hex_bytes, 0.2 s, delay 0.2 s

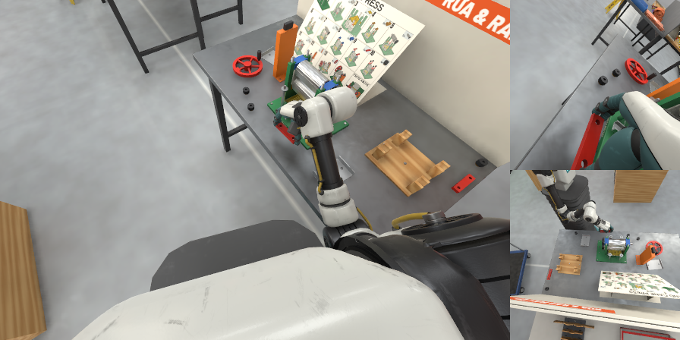R 107 557 427, 0 100 1, -60 -1 80, 82, tips 15 0 126, 23 96 126, 6 97 126, -10 42 57, -22 41 52. Base. Camera 638, 0 89 46, 100 -1 0

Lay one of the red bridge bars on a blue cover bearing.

72092D65D81D7DDAB94D0800800800800800800800800800800800800800800800800800800
